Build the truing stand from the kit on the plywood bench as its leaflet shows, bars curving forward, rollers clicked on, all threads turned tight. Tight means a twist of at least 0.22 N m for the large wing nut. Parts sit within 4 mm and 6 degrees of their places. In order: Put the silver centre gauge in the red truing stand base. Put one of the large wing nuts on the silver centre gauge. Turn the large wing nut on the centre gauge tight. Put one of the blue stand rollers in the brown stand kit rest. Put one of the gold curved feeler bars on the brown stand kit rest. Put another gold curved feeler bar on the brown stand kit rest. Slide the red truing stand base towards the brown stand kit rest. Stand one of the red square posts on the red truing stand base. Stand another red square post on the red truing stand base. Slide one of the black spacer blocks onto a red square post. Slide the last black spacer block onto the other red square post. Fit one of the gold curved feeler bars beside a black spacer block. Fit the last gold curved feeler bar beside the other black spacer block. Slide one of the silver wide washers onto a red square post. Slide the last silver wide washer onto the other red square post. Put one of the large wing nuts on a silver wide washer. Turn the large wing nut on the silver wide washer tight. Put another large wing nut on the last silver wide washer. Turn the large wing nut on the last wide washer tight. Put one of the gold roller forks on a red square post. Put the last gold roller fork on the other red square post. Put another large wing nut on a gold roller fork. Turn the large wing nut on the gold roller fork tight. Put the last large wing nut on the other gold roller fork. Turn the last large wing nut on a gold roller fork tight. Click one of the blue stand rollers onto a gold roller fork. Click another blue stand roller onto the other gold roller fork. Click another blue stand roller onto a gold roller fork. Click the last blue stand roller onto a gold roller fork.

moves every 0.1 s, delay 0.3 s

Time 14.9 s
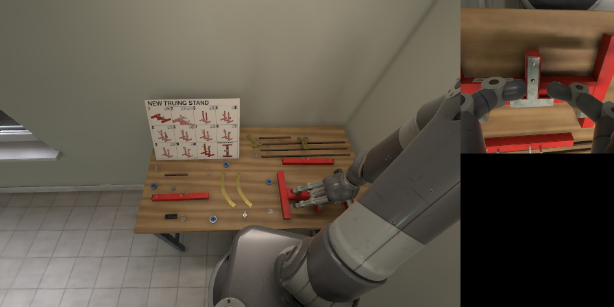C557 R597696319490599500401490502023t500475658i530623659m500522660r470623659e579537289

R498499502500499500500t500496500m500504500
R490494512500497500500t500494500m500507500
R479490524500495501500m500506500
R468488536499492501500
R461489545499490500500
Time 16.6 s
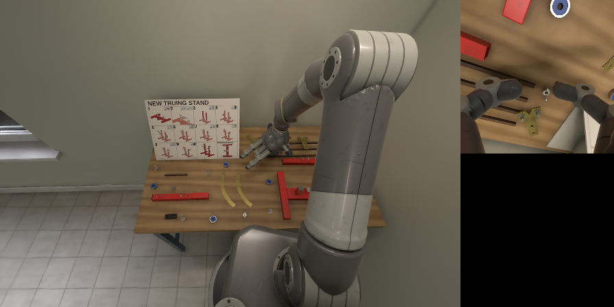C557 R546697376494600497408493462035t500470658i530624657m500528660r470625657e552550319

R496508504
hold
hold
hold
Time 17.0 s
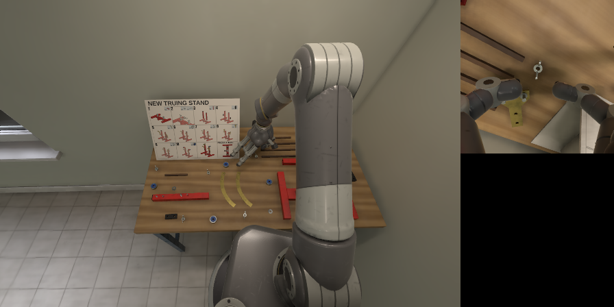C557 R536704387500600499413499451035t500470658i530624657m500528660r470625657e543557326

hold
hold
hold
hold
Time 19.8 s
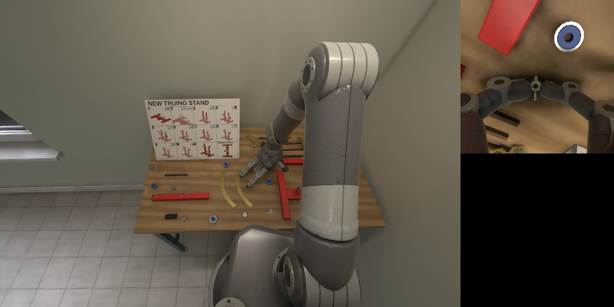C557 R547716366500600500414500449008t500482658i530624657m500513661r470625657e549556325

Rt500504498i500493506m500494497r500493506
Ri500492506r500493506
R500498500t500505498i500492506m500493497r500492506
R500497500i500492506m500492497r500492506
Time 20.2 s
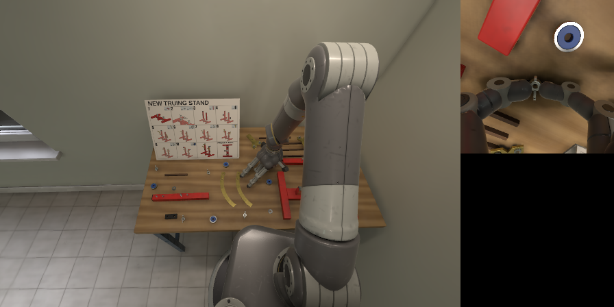C557 R547716366500600500414500449007t500481658i530621660m500512660r470620661e549556325

R500493500t500505497i500492505m500492496
R501488500i500492505r500494504
R506478497500502499500i500493504r500495503
R512468492500505499500i500492504r500496503e499477476
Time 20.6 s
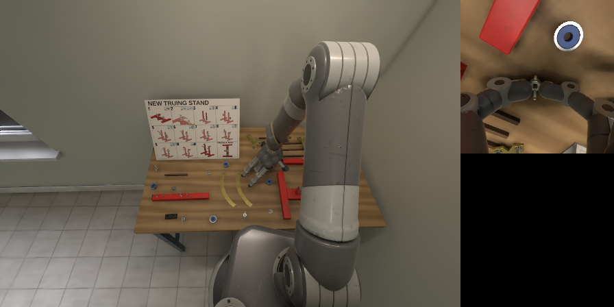C557 R547715366500600500414500449007t500481658i530611668m500512660r470611668e549556325

R524461482500506499500i500493504r500496502
R536460473500506498500i500494503
R543467465499506498500i500495502r500499500
R546477460499506499500r500497501
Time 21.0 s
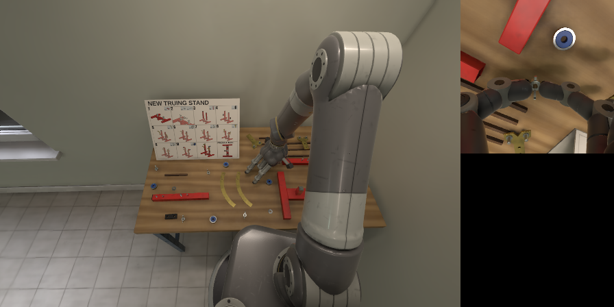C557 R551703364501600501412501453007t500481658i530601673m500512660r470607671e549549318

R547487457499505499500i500497501r500496502
R547495454499505499500r500495503
R545504453499506500500r500495502
R543511454499506501500
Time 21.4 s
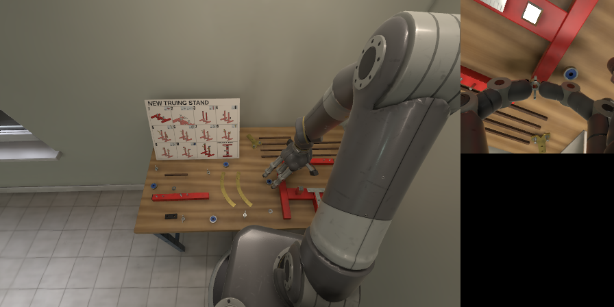C557 R570690348503600501408503461007t500481658i530595676m500512660r470602673e556537301

R538516459500505501500
R530520467500505501500r500498501
R518520479499505501500
R509518489499504500500
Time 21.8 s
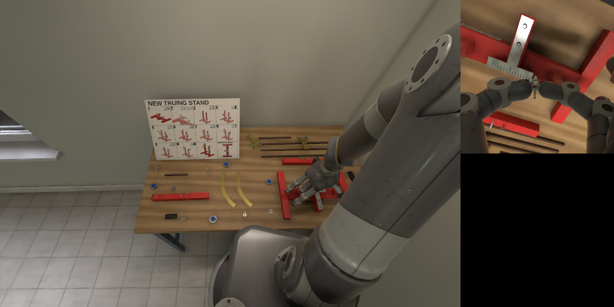C557 R589693328502600500405502469007t500481658i530595676m500512660r470596676e566534292

R504511496500502500500
R501504498
hold
R499500500
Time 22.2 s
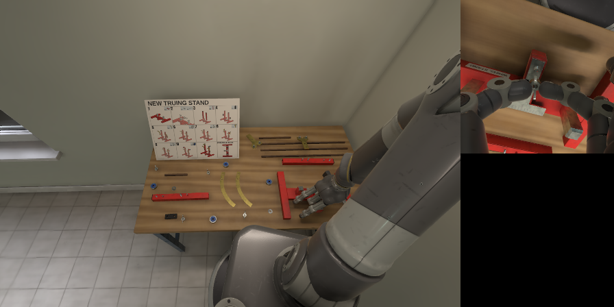C557 R596701319501600499403500475007t500481658i530594676m500512660r470595676e577538294

hold
hold
R501500497
R501501494
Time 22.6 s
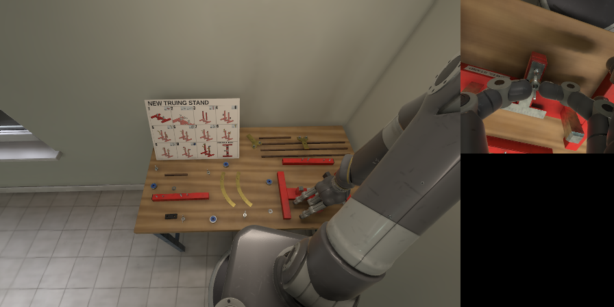C557 R596702319500600500403500475007t500481658i530594676m500512660r470595677e578538294

R501501494
R501500495
R501500497
R500501498
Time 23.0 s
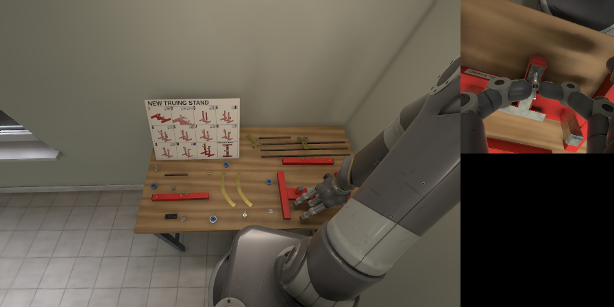C557 R597702317500600500403500475007t500481658i530594676m500512660r470595677e578538294

R500503499
R500504500
R500504500
R500504500
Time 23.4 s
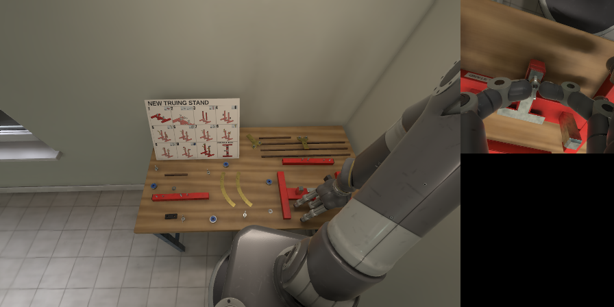C557 R597702316500600500403500475007t500481658i530594676m500512660r470595677e579538293

hold
R500502500
hold
hold
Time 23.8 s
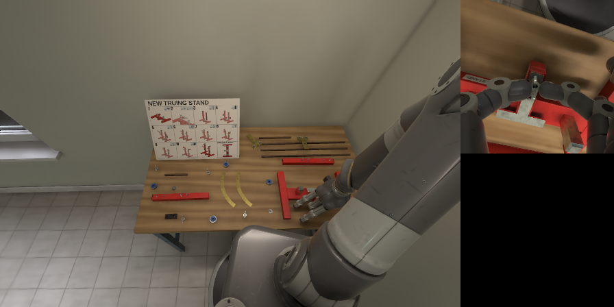C557 R597704316501600500403500475007t500481658i530594676m500512660r470595677e580539295

R500501500t500503499m500496498
Rt500500501m500499500
R500500500t500498500m500501500
Rt500497500m500503500
R500498500t500495500m500505500
R500495500t500490500i500514493m500513500r500514493
R500488500t500484501i500517491m500520500r500519489e491492492
R500482500t500483508i500517490m500525513r500522486e487489487
R500481500t500478517i500516489m500522517r500515489e487488484
R500483499i500514490r500511491e489490486
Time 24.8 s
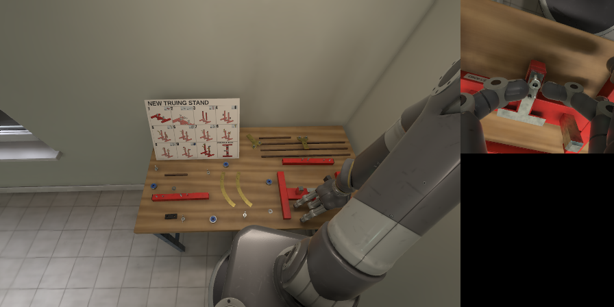C557 R597703316501600500403500475018t500476658i530597675m500518660r470598675e579539294

R500488500t500490510i500510492m500506507r500507494e492493490
R500494500e496497495
R500498500i500502498m500501501e498499498
R500499500i500503497r500501499
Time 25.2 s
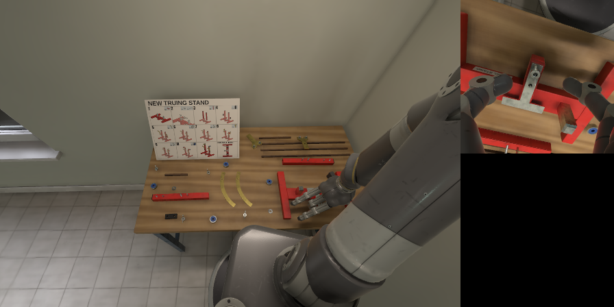C557 R597695316501600500403501475069t500453672i530620661m500546676r470620661e574534288

hold
Rt500501499
R499500500i500504496
R494501497
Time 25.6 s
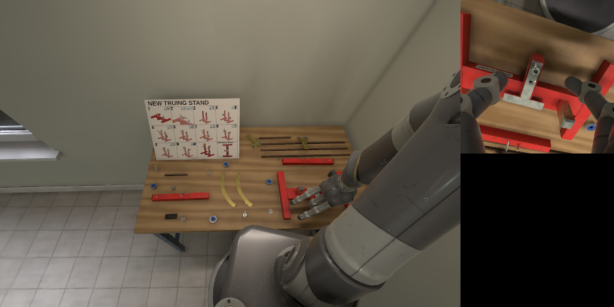C557 R597693316501600500403500475075t500449677i530622659m500547678r470624657e573533286

R488502494
R485504494501500501500
R487506495
R494511497
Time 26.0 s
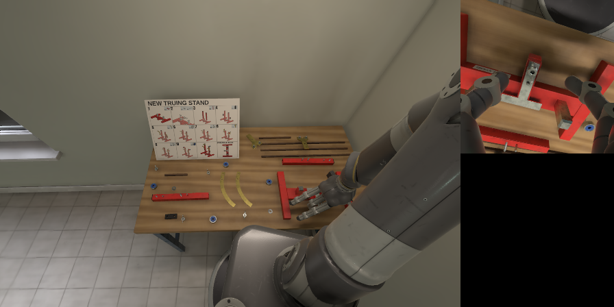C557 R595693315500600500403500475074t500450676i530622659m500548678r470624657e572533286

R498515498
R498511494499500501500
R498504493
hold
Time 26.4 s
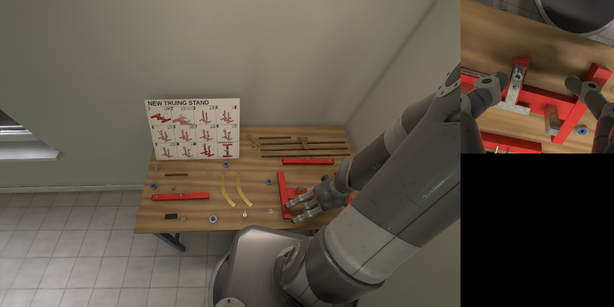C557 R591697314500600500403500475074t500450676i530622659m500548678r470624657e573533288

hold
hold
hold
R500496500
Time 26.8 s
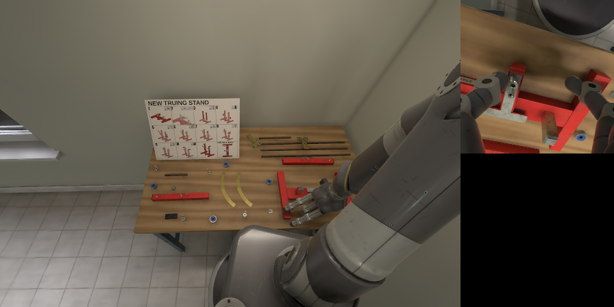C557 R590699312499600500403499475074t500450676i530622659m500548678r470624657e575535290

R500492500
R501488500
R503486502
R514492509500500499500
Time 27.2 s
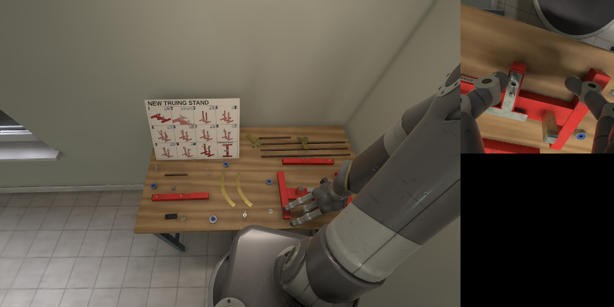C557 R590698312499600500403499475074t500450676i530622659m500548678r470624657e575535289

R524499515
R518502512500500500500
R507501504
hold
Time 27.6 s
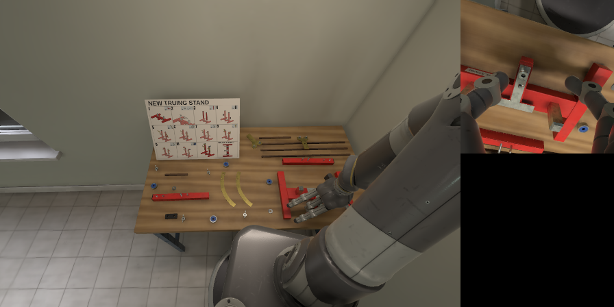C557 R595694314500600500403500475074t500450676i530622659m500548678r470624657e573532285

hold
hold
Rt500511500i500501499m500489500r500493506
Rt500515502i500493506m500493502r500487510
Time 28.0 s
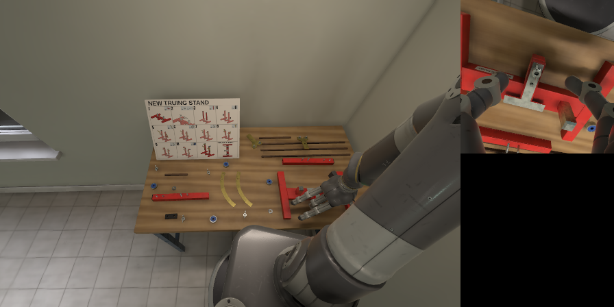C557 R598694316500600500403500475074t500450676i530622659m500548678r470624657e575534287

Rt500515502i500489509m500493502r500486510
Rt500515501i500489508m500492502r500486509
Rt500517499i500486510m500490500r500485509
Rt500517498i500485509m500489500r500485508
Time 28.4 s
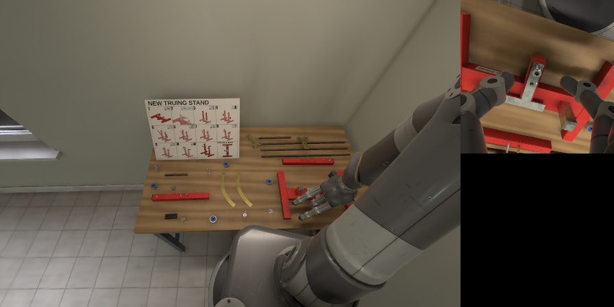C557 R598694316500600500403500475058t500460677i530618663m500541679r470616664e575534286

Rt500513498i500485508m500489499r500485507
Ri500485508m500489499r500485507
Ri500484507m500489499r500484506
Ri500484506m500489499r500484505
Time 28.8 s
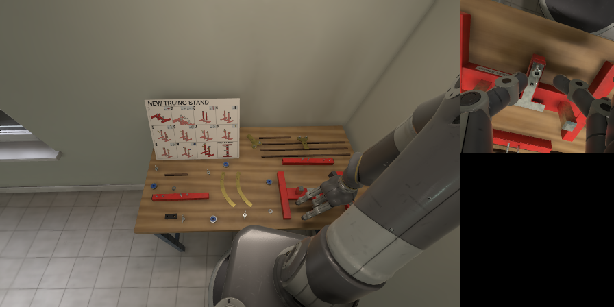C557 R598694316500600500403500475029t500478677i530601674m500530680r470598674e575534286

Rt500501500i500484506m500493499r500484505
Ri500484505r500484504
Ri500484504r500484503
Ri500483503r500484502
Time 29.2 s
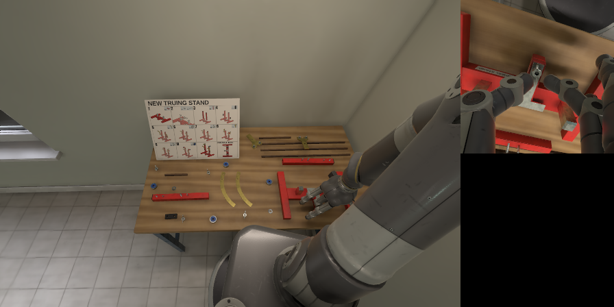C557 R598694316500600500403500475011t500483676i530582683m500517679r470579682e575534286

Ri500483503r500484502
Ri500483502r500484501
Ri500483501r500484500
Ri500483500r500484499
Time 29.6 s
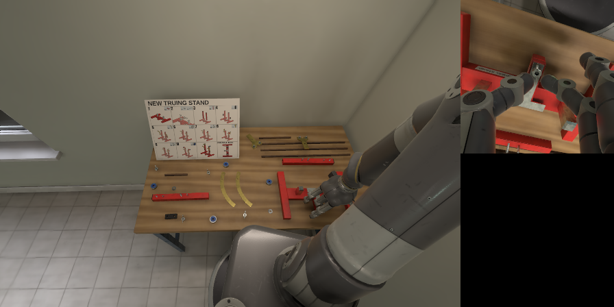C557 R598694316500600500403500475008t500483676i530562688m500515678r470559685e575534286

Ri500483500r500484499
Ri500485499r500484498
Ri500489499r500484497
Ri500493499r500484497
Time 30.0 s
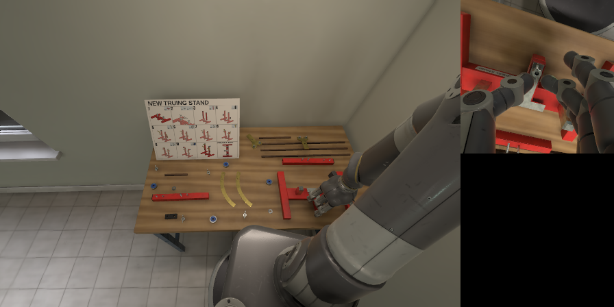C557 R598694316500600500403500475008t500483676i530541690m500515678r470540686e575534286

Ri500495498r500485496
Ri500496498r500487496
Rt500501500i500496498r500491496
Rt500502499i500495498r500493496
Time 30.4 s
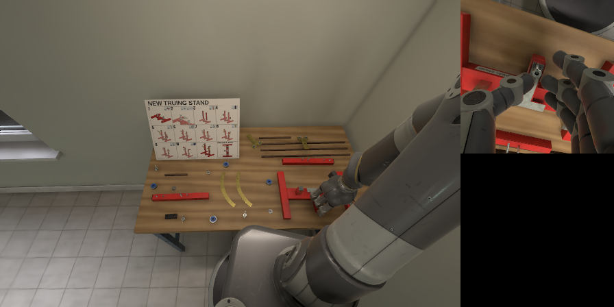C557 R598694316500600500403500475008t500484675i530528689m500515678r470520683e575534286

Rt500501499i500495498r500495497
Rt500499500i500495498r500495496
Rt500499501i500495498r500496496
Ri500495498r500496496
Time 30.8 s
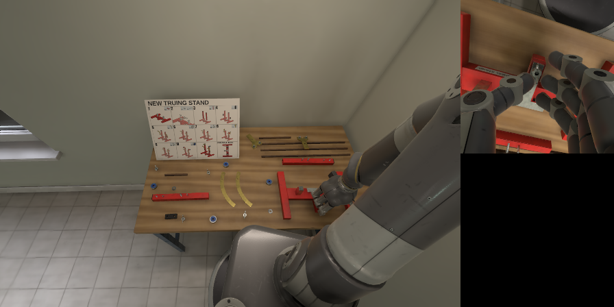C557 R598694316500600500403500475008t500484675i530522686m500515678r470508677e575534286

Ri500496497
Ri500496497
Ri500496497
Ri500495497
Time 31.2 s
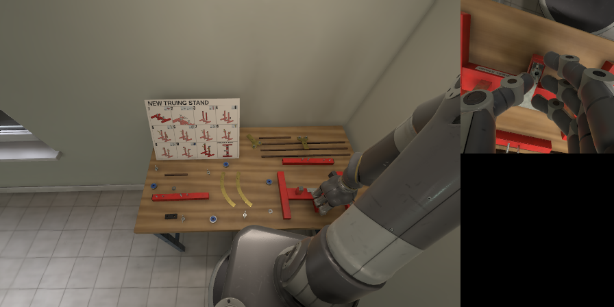C557 R598694316500600500403500475008t500483676i530515683m500515678r470502672e575534286

R500501500500501500500i500495497
R499504501500508500500i500496497
R499508502500515500500i500496497
R499511502500512499500i500496497
R500512500i500496497
R500509500501501500500i500497497
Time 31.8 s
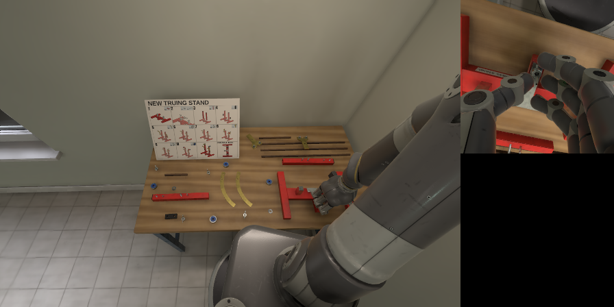C557 R597695316500600500402500480008t500483676i530508678m500515678r470502672e575534287

R500506500501502500500i500497497
R500503500500519500500
R499502501500539500500t500500499m500498499e490502511
R499502501500549500500m500497499
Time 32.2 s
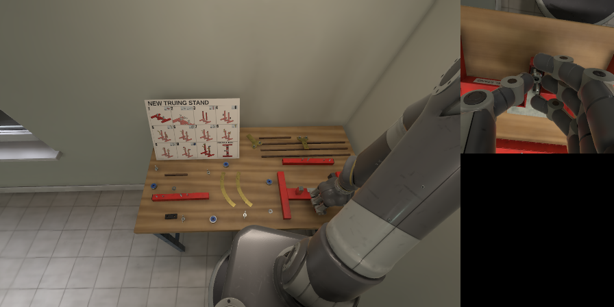C557 R597700317500600500400500491008t500483676i530503674m500515678r470502672e577537292

R499501500500551500500t500502499m500496499
R499501499500551501500t500503499m500496499
R500501500500551501500t500505499m500495499
R500501501500551500500t500507499e484503513
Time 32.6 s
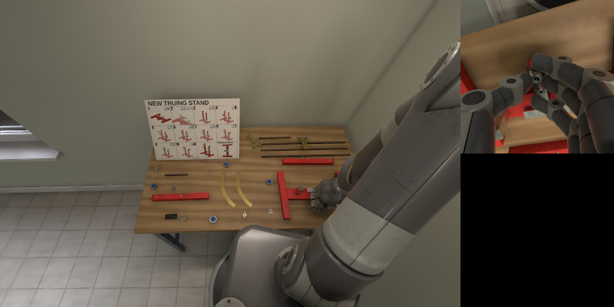C557 R598700317501600500408501538010t500482676i530501672m500515678r470502672e574538295

R500500501500551500500
R500500501500551500500
R500501501500552500500t500502499m500499499
R500501501500551500500t500503498
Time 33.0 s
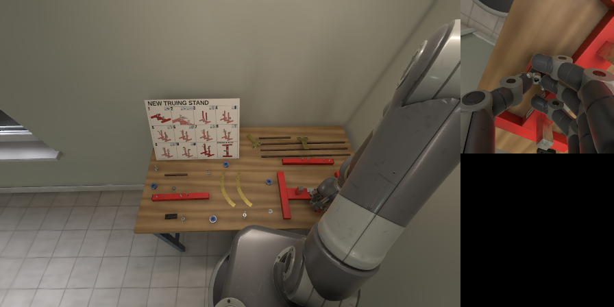C557 R598701317501600500461500592010t500482676i530501672m500515678r470502672e568538300

R500501502500551500500m500498498
R500501502500551500500t500505497m500497498e482507515
R500501501500549500500t500507497m500496498
R500500502501536500500t500508497m500495499
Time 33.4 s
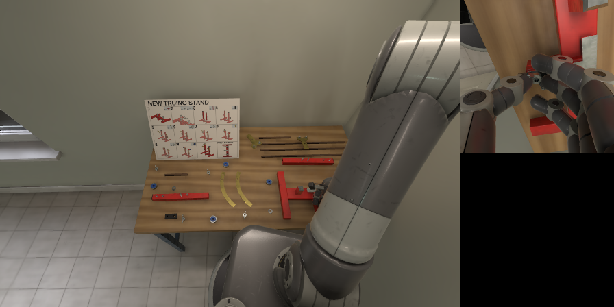C557 R598700317500600499536500593010t500482676i530501672m500516678r470502672e562540305

R501500502501520500500
R501500502500509500500
Rt500501500m500499500
Rt500502501
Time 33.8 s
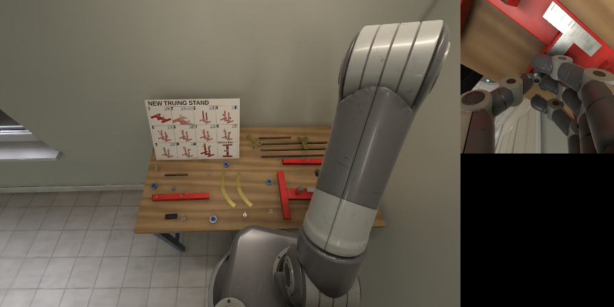C557 R598701316500600499587501550009t500482675i530501672m500515678r470502672e556543310

hold
R500500502501498500500t500505501m500498500
R500500501501486500500t500506500e503498496
R500498501500473500500t500508498m500497500
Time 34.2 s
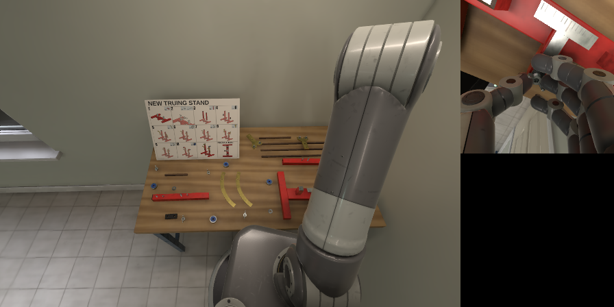C557 R598701317500600499590501543010t500481676i530501672m500515678r470502672e555543311

R500491501500473500500
R500484501500481500500
R500482501500490500500t500498498m500500499
R500484500
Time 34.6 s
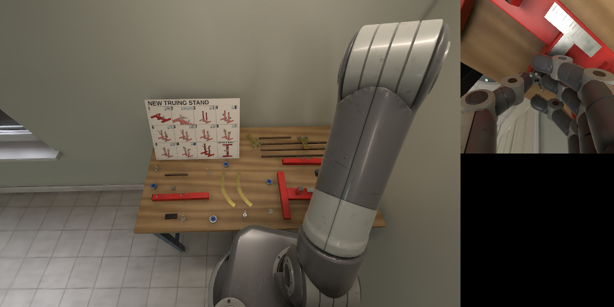C557 R598700317500600499580501560009t500483678i530501672m500516679r470502672e555542309

R500489500t500495500m500502500
R500494500t500498501
hold
hold
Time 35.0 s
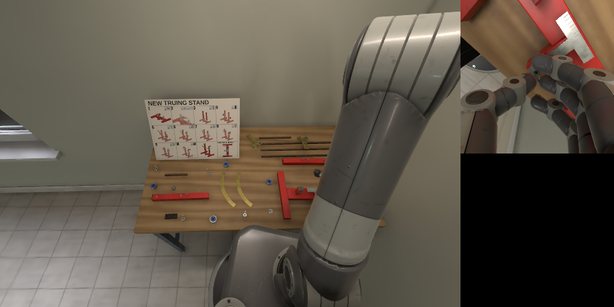C557 R598693317500600500568500574004t500485675i530501672m500513678r470502672e553537302

hold
hold
hold
hold
